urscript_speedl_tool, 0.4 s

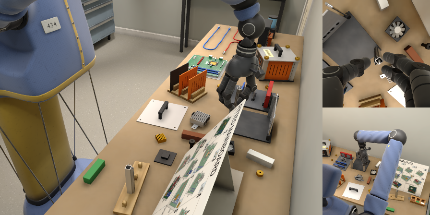R 260 531 797, -3 100 -2, -91 -3 -41, 23, tips 0 -23 176, 15 23 178, -15 22 178. Base. Camera 662, 0 57 82, 100 -1 0

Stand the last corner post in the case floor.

speedl(in_tool([0.031, 0.109, -0.051, 0.29, 0.15, -0.03]), a=5)
rq_move(216)
set_thumb([0.000, 0.000, 0.000])
set_index([0.000, 0.000, 0.000])
set_middle([0.000, 0.000, 0.000])
set_base([0.000, 0.000, 0.000])
